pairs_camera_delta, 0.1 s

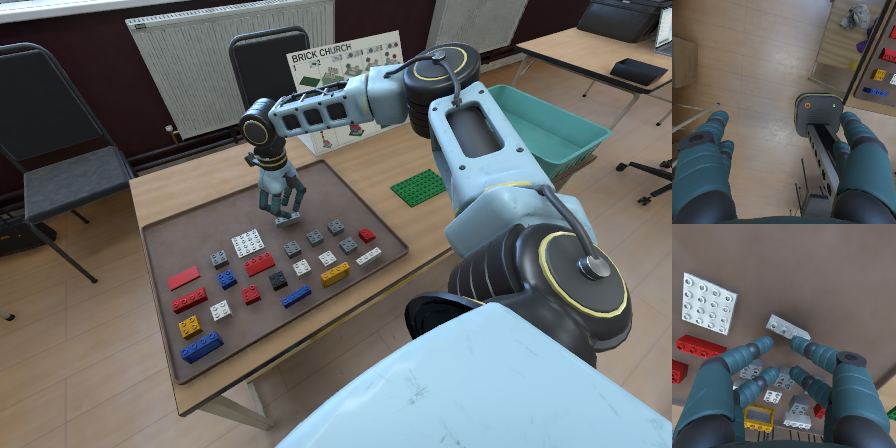R -121 -37 664, 6 67 74, 58 -63 52, 16, tips 19 -18 129, 19 14 127, -19 13 127, -19 -13 127. L -482 205 143, 0 64 77, 72 -53 45, 112, tips 19 66 131, 19 -66 131, -19 -66 131, -19 66 131. Head -44 50. Camera 556, 0 -64 -77

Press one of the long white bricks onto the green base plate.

R: position x=+0 y=+0 z=+2 rotation rx=+0.5 ry=-7.9 rz=-8.0 grip=+20 thumb thumb_x=+0 thumb_y=-8 thumb_z=+3 index index_x=+0 index_y=+13 index_z=+4 middle middle_x=+0 middle_y=+13 middle_z=+4 ring ring_x=+0 ring_y=-13 ring_z=+4 | L: position x=+0 y=+0 z=+0 rotation rx=+0.0 ry=+0.0 rz=-0.1
